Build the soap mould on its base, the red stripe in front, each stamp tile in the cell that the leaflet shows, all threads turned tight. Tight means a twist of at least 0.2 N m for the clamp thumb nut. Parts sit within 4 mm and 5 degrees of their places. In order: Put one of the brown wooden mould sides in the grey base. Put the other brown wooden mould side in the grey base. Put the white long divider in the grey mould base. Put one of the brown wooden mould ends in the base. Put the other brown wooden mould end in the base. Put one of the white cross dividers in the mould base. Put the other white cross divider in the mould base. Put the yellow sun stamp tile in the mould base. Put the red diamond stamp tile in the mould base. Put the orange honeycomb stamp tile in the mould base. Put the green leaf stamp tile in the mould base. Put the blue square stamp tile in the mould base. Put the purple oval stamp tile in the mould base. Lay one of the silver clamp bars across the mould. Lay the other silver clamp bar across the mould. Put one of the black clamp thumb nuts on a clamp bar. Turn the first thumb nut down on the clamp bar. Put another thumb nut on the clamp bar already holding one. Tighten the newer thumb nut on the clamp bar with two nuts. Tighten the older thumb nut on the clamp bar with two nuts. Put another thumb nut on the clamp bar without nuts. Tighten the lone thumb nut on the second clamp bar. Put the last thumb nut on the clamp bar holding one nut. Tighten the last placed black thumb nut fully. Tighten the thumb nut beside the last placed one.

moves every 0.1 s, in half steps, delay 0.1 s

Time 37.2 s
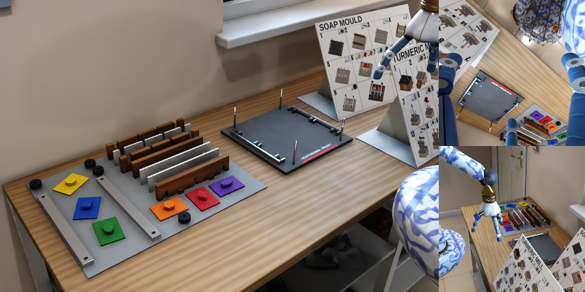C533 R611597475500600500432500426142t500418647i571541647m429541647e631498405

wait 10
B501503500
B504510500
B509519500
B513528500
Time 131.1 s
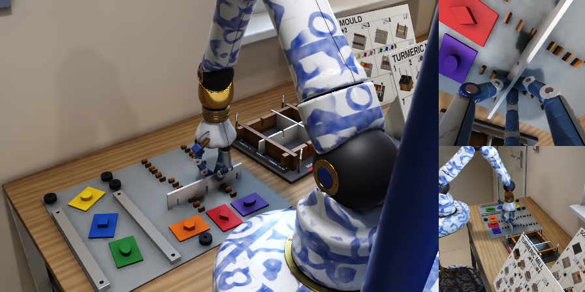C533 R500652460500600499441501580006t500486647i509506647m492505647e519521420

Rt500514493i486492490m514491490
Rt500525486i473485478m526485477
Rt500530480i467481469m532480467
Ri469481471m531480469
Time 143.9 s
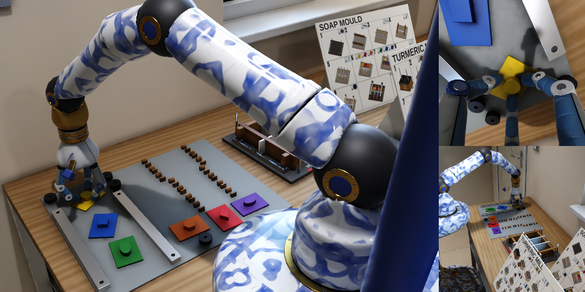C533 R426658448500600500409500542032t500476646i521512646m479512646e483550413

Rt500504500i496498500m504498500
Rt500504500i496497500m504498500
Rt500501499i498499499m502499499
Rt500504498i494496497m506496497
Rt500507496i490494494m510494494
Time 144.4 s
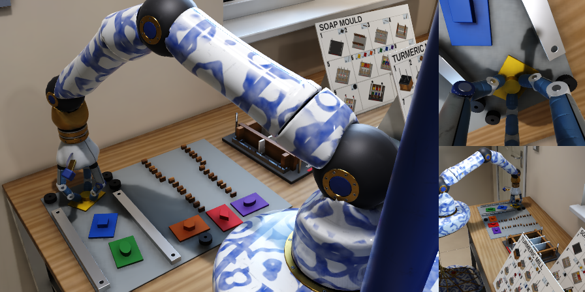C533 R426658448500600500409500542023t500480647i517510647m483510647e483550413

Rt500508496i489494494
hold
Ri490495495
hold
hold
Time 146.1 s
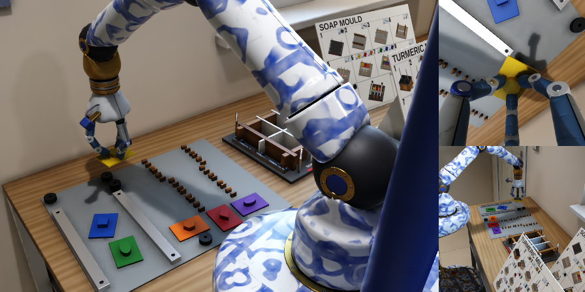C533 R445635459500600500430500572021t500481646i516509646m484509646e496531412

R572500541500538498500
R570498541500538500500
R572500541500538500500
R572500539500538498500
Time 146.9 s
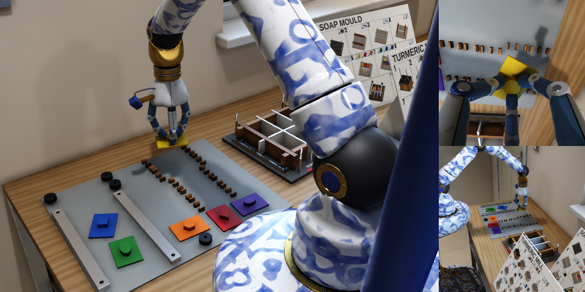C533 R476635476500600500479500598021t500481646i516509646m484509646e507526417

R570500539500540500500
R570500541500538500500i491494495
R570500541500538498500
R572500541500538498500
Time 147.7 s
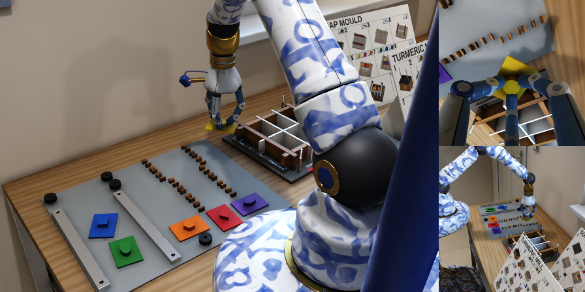C533 R506635493500600500535500594021t500481646i516509646m484509646e517528425

R572500541500538500500
R572500541500538500500
R572500539500538500500
R568502537500538500500
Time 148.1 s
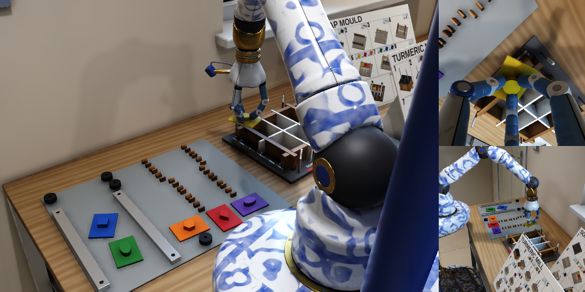C533 R521635502500600500560500580021t500481646i516509646m484509646e522531430

R560514534502532500500
R547528527502526500500
R528536515502516500500
R513534505
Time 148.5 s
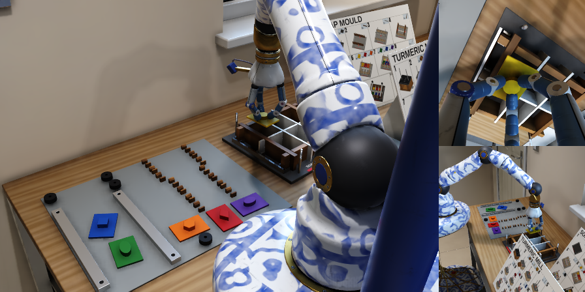C533 R532639508500600500576500565021t500481646i516509646m484509646e526536436

R502520502
R500508500500500500500
hold
hold
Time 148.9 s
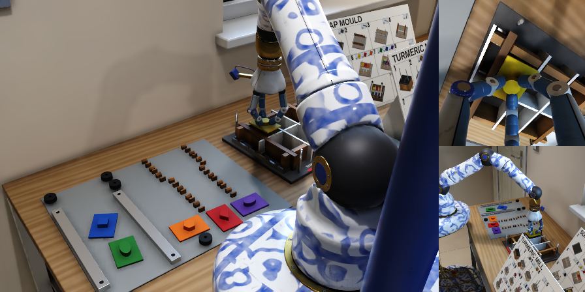C533 R533643509500600500576500564021t500481646i516509646m484509646e526539438

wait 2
R500500500498502502500
R502502500
R502504502498502504500
R500504502498502504500
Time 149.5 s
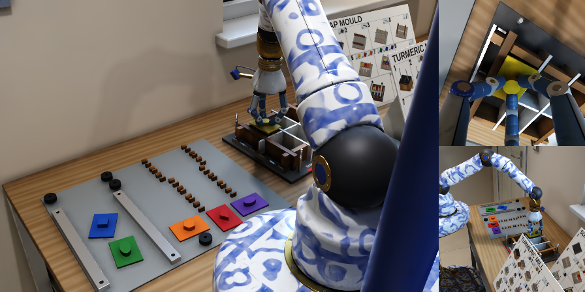C533 R533643508499600500577501564021t500481646i516509646m484509646e527540439

hold
R500504500498502502500
R500508498
R502510500m509493495
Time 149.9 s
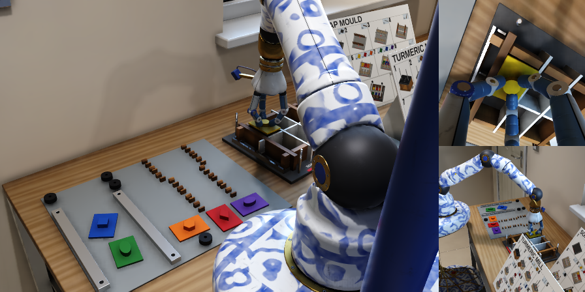C533 R533644509496600498578504562021t500481646i516509646m484509646e528541439

R502510500
R500510500
R500510500
R500510500
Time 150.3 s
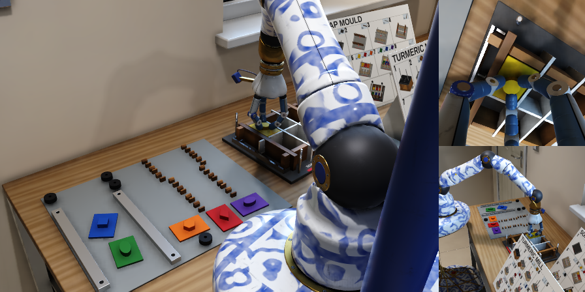C533 R533646509496600498578504562021t500481646i516509646m484509646e528542440

R500510500
R500510500
R500510500
R500510500
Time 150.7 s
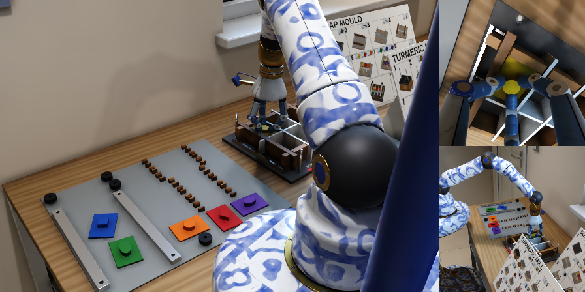C533 R533649509496600498578504562021t500481646i516509646m484509646e528543441

R500508500
R500506500
hold
hold
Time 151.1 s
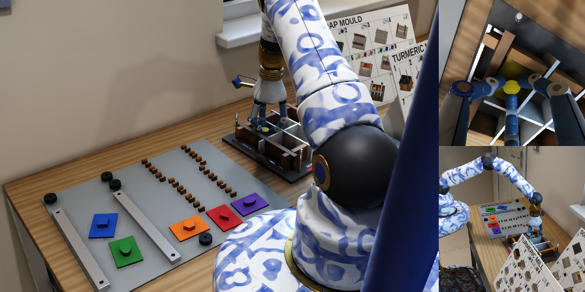C533 R533650509496600498578504562021t500481645i516509646m484509646e528544441

R500500500m510495496
hold
hold
hold
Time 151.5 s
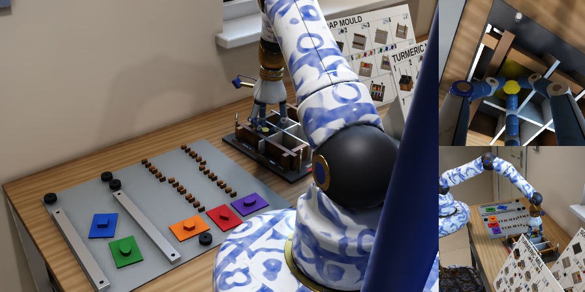C533 R533650509496600498578504562021t500481645i516509646m484509646e528544441

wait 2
Rt500505498i493496497m507495496
Rt500502499i497499499m502498499
Rt500499500i501500500m499500500
Rt500498500i501500500m499501500
Rt500498500i502500500m499501500
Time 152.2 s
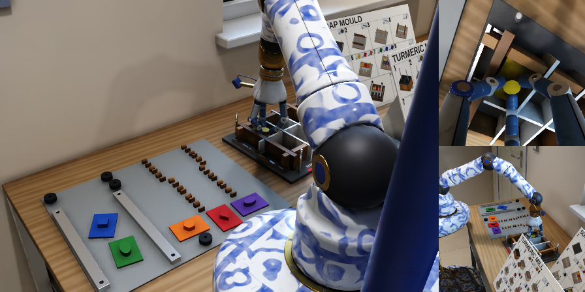C533 R534650509496600498578504562023t500481645i517510646m483510646e528544441

R498500498t500498500
hold
R498498498t500497501
R500496500t500496501
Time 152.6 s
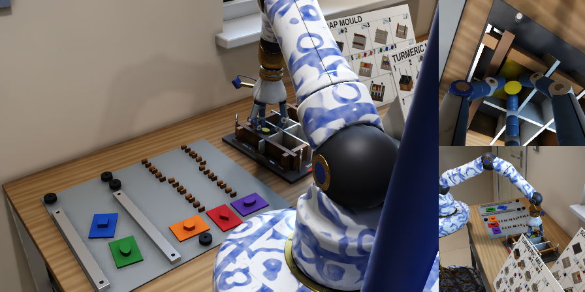C533 R533650509496600498578504562025t500481645i519510646m482511646e528544441

R500496500t500495502
R500496500
R498496498
R498496498t500496501
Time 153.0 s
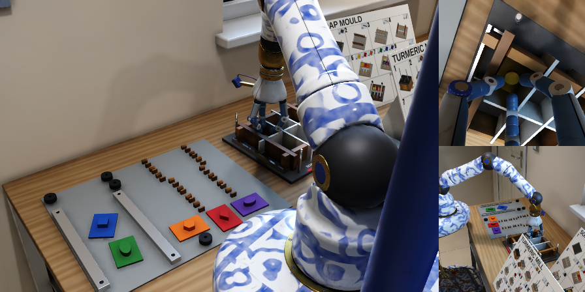C533 R534649509496600498578504562026t500479645i519510646m482511646e528544441

R500496498
R500494500
R500482500t500496501
R498468498t500496501i500501500m499500500
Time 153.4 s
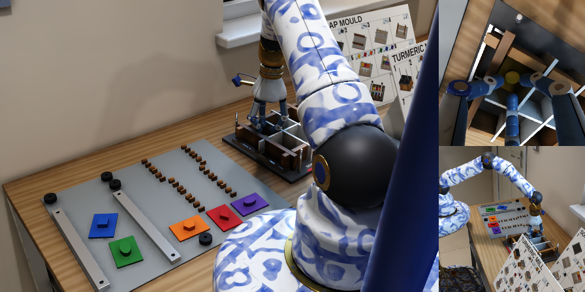C533 R533648509496600498578504562027t500478645i519510646m482511646e528543441

R495450488t500500501
R491442473
R480454444500502498500t500502500
R470474417500504498500i501500500
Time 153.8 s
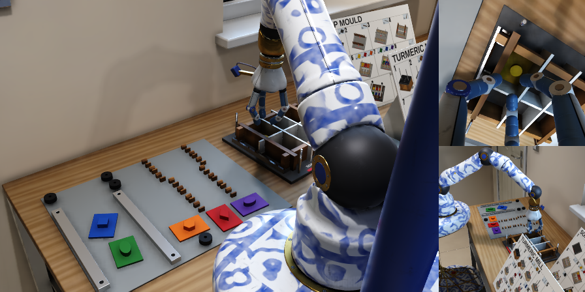C533 R532639506496600499578504562029t500476647i519511646m481511646e528536437

R462490401500504498500t500501500
R462496397498504498500
R462500397498504498500
R464500397
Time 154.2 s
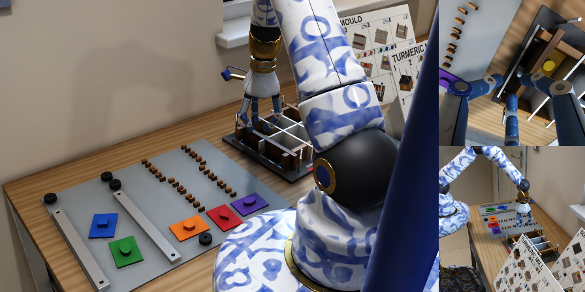C533 R525636487497600500580503560028t500477647i520511646m481511646e523523424

R464502397498502498500
R462506399498504498500
R462514399498504498500
R464522399500504498500
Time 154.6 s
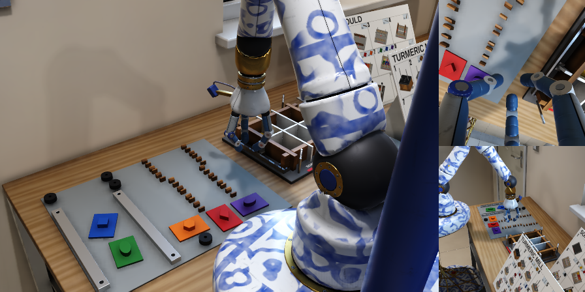C533 R517637466498600500581502558028t500477647i520511646m481511646e520514411

R464530403
R465534407498502498500
R470536417498502498500
R475536428498504498500
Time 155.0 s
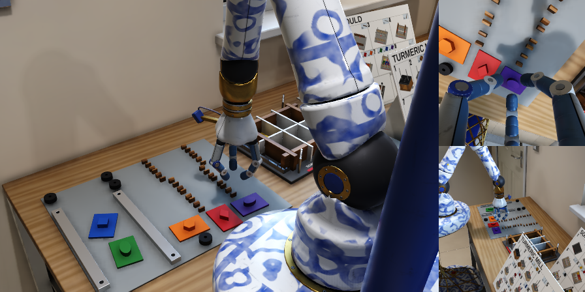C533 R510643445499600500582501557028t500477647i520511646m481511646e517511403

R481528446
R486518463
R492508483500500500500
R497504494
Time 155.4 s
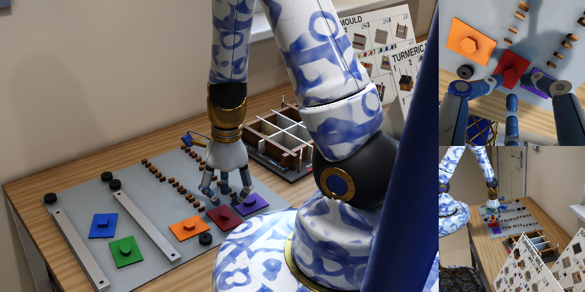C533 R505649433500600499583500555028t500477647i520511646m481511646e513512401

hold
hold
R500510500
R498522500
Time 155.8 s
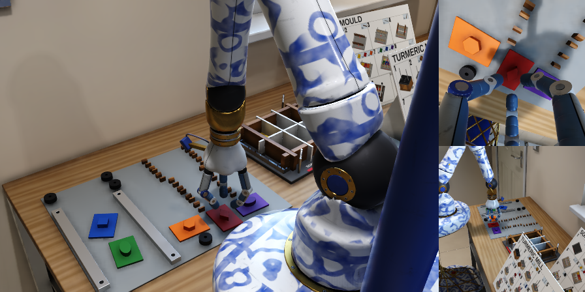C533 R505649432500600499583500555028t500477647i520511646m481511646e512512401

R498528500
R500526500
R500526500
R500524500
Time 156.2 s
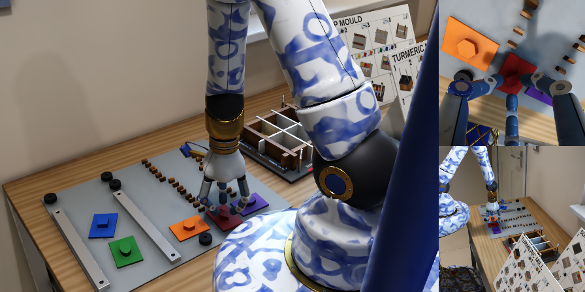C533 R505654432501600499583500555028t500477647i520511646m481511646e511515405

R500516500
R500508500
hold
hold
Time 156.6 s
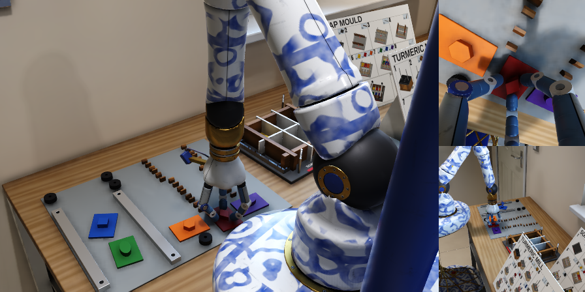C533 R505658432501600499583500555028t500477647i520511646m481511646e510518409

Rt500503500i498499500m502499500
Rt500505500i496498500m504498500
Rt500505500
Rt500505500i496498500m504498500
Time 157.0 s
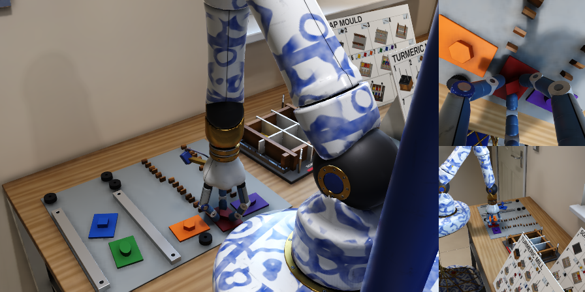C533 R505658432500600499583500555023t500481647i518510646m483510647e510518409

Rt500501500i499500500m501499500
Rt500504498i495497498m505497498
Rt500507496i491495495m509494495
Rt500509496i489493494m511493494
hold
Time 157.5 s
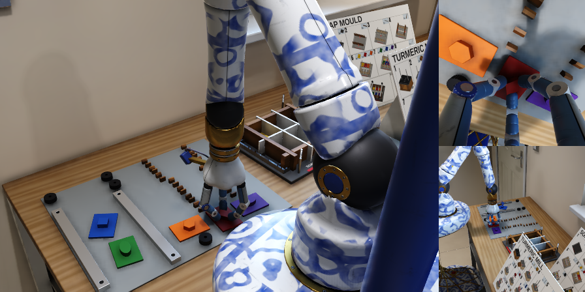C533 R505658432500600499583500555019t500483646i515509646m485509646e510518409

Ri491494495
Rt500508496
hold
hold
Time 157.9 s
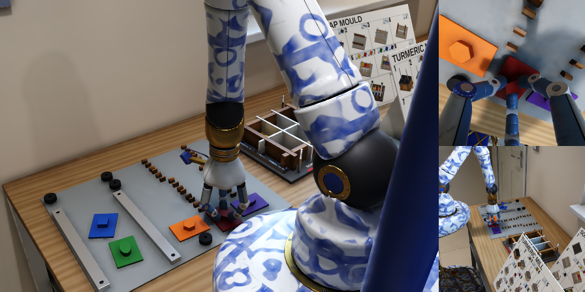C533 R505658432500600499583500555018t500483646i515509646m485509646e510518409

R500484500
R500466502
R502444502
R503428506
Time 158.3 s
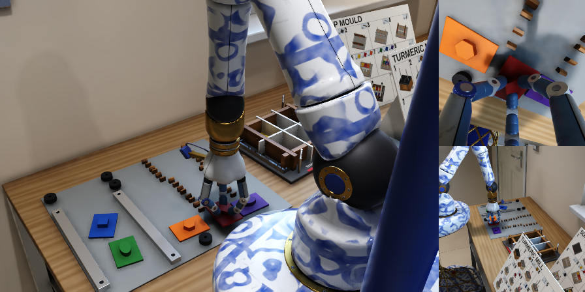C533 R505653433500600499583500555018t500483646i515509646m485509646e511516406

R510422519
R518426536500498500500
R529444565
R539466587500496498500
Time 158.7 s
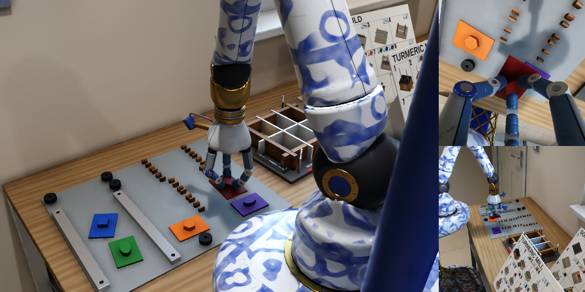C533 R507640436499600500583501556018t500483646i515509646m485509646e517508395

R546486600500496498500
R548496602500496500500
R548500602500496500500
R548500602502496500500
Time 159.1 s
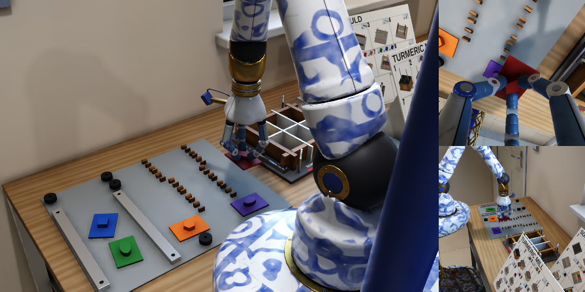C533 R517635459500600499581501558018t500483646i515509646m485509646e519511404

R546500602502496500500i492493496
R546500602502496500500
R546500602502496500500
R546500600502496500500
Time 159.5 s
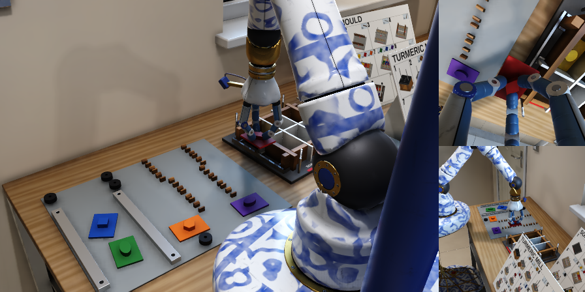C533 R527635480500600499580501560018t500483646i516508646m486509646e521518417

R548500600502496502500
R548500602502496502500
R546500602502496500500
R544504598504496500500m508493495
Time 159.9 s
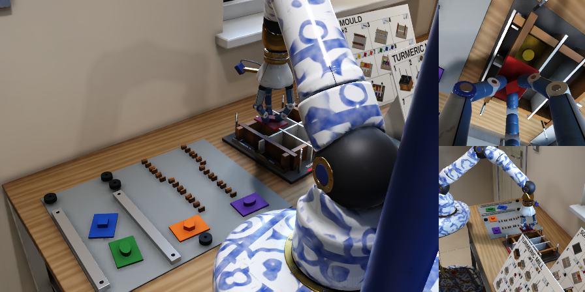C533 R537635501500600498578501563018t500483646i516508646m486509646e526529431

R536516583
R528528564502498500500
R516536537502498500500
R506536516
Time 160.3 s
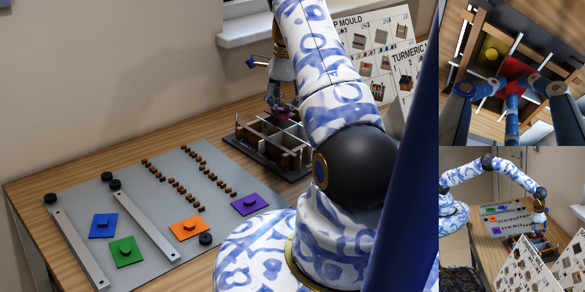C533 R544639517500600499577501564018t500483646i516508646m486509646e532544442

R500522502
hold
hold
R500498500
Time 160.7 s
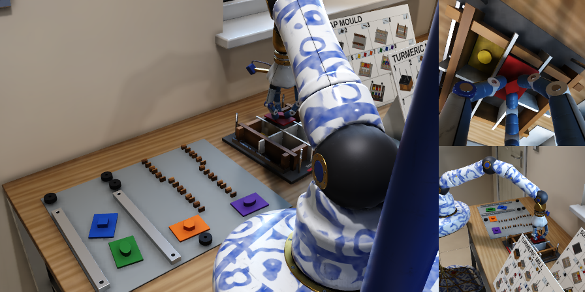C533 R544643518500600500576500565018t500483646i516508646m486509646e533548444

hold
R500500500
R500502500498502502500
R502502500496502502500
R502502502496502502500
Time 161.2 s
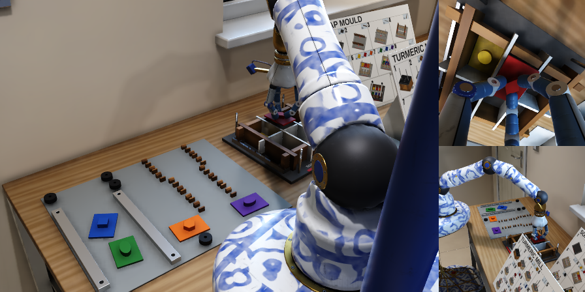C533 R545643518499600499577501564018t500483646i516508646m486509646e533548444

R502502502496500502500
R502502500496500502500
R502502502
R500502502498502502500
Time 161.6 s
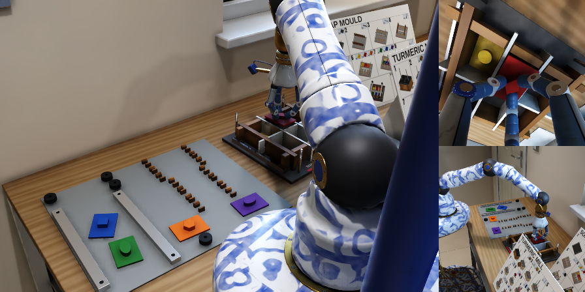C533 R545643518498600496577504564018t500483646i516508646m486509646e535550446

R500504500496502502500i491494495m507493495
R502508500
R502510500
R500510500
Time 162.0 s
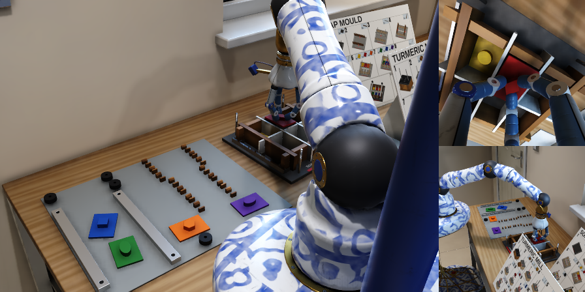C533 R545645518496600495578506563018t500482646i515508646m485508645e536552447

R500510500
R500510500
R500510500
R500510500
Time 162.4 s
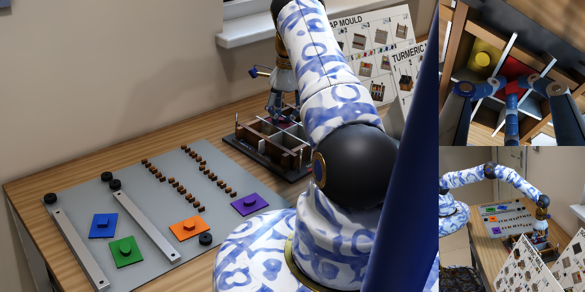C533 R545647518496600495578506563018t500482646i515508646m485508645e536554447

R502510500
R502510500
R500510500
R500510500
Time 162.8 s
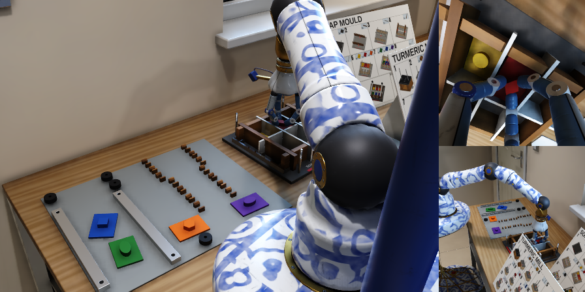C533 R545649518496600495578506563018t500482646i515508646m485508645e536555448

R500510500
R500508500t500509496i492493496m508494496
R500504500
R500500500
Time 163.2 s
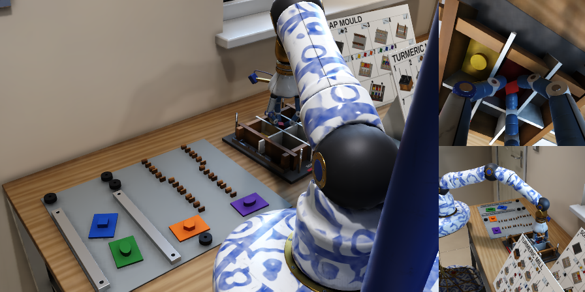C533 R545651518496600495578506563018t500483646i515508646m485508645e536556448

hold
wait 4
Rt500506498i495496498m505495498
Rt500501499i499499499m501499499
Rt500499500i501500500m499500500
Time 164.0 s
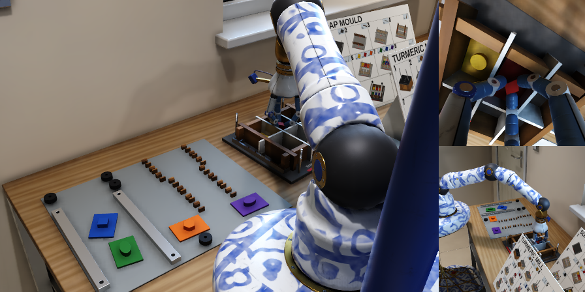C533 R545651518496600495578506563018t500483646i516508646m485509646e536556448

Rt500498500i501501500m499501500
Rt500497500i502501500m498501500
R500500500
hold
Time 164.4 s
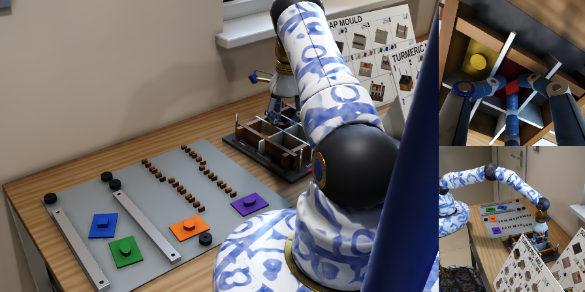C533 R545651518496600495578506563020t500482646i516508646m484510646e536556448

Rt500497501i502502500
Rt500497501
R500498500t500496501m498501500
Ri503503500
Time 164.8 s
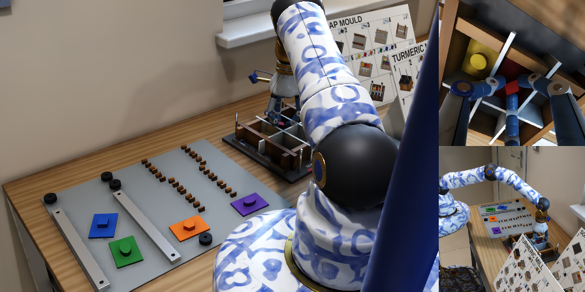C533 R545651518496600495578506563021t500481645i517508645m484510646e536556448

R500496500i503503501
Rt500496501
R498496500m501499500
hold
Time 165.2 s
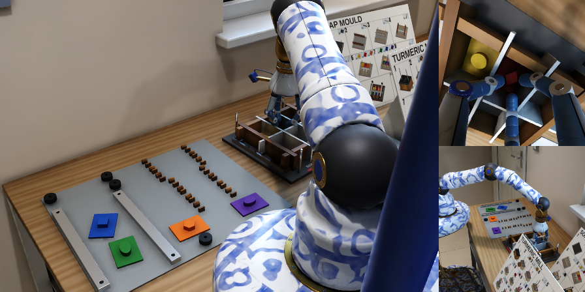C533 R545650519496600495578506563025t500479646i519510646m482511646e536555448

R500496498t500497501i500501500
R500492498i499499500
R500478500t500498502
R498462496t500497501i500499500m499501500
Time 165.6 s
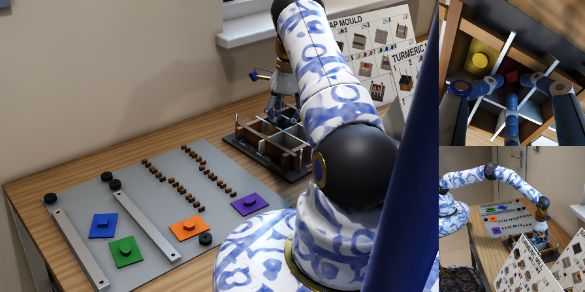C533 R545649518496600495578506563026t500478646i519510646m483510646e536555448

R493442487500494500500t500499500
R481436470500486500500t500500499i501501500m498501501
R462454441502474500500m498501501
R446476417502462500500t500501500
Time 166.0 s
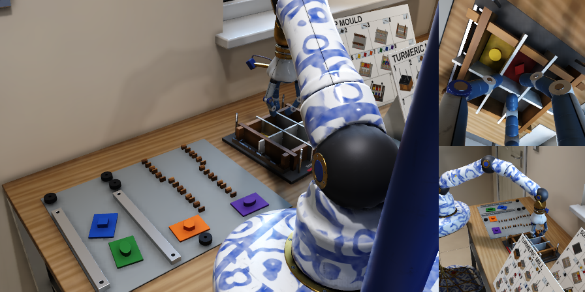C533 R543639515496600495575506566028t500476647i519510646m482510646e534546444

R438490404502458502500i500501500
R438496402500456502500
R440500399500456500500
R438500400500456500500
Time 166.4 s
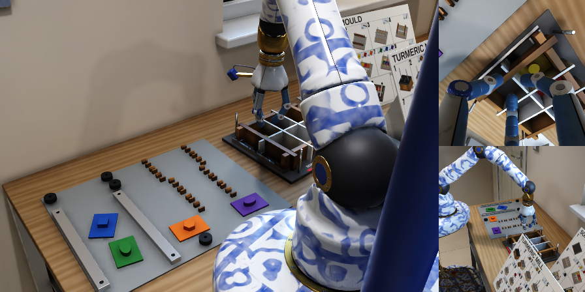C533 R530636494497600497549504587029t500477647i519511646m481511646e528529431

R438500402500456500500
R438498404500456500500
R438498402500456500500
R438500402500456500500
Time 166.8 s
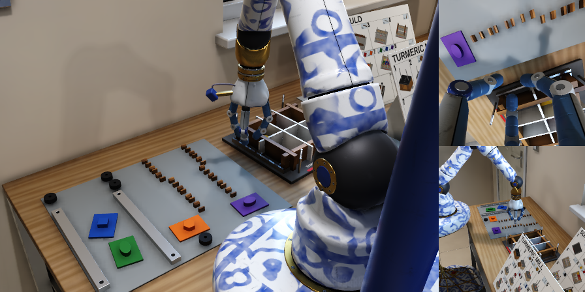C533 R517636474498600498519503598029t500477647i519511646m481511646e525518418

R438502402500456500500
R438506404500458500500
R438514404500458500500
R440522405500458500500
